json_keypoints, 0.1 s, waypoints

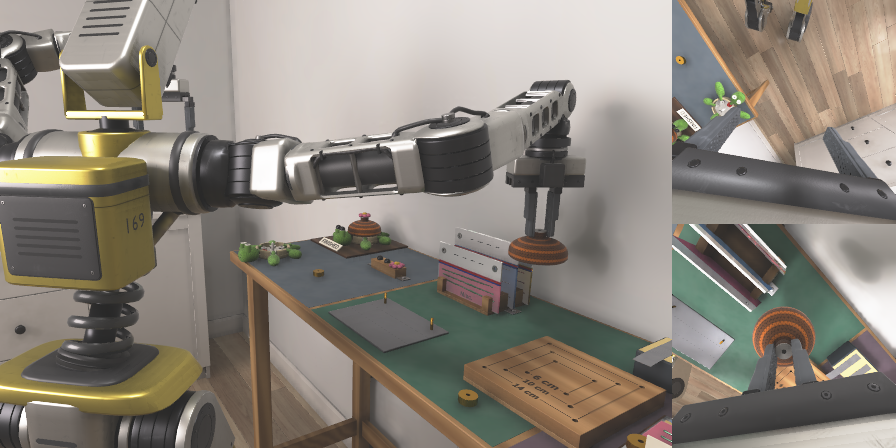R 188 -665 181, 0 -1 -100, 10 -100 1, 21. L 389 108 316, 0 0 -100, 0 100 0, 110. Base. Camera -662 -463 383, 96 16 -23, 17 -99 0
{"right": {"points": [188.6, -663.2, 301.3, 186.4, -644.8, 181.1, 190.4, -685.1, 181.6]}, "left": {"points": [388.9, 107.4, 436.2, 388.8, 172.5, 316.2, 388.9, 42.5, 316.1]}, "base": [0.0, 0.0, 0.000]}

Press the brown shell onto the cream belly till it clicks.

{"right": {"points": [219.6, -607.0, 325.2, 217.9, -591.8, 205.2, 221.3, -623.5, 205.3]}, "left": {"points": [388.9, 107.8, 436.7, 388.9, 172.7, 316.6, 389.0, 42.7, 316.7]}}
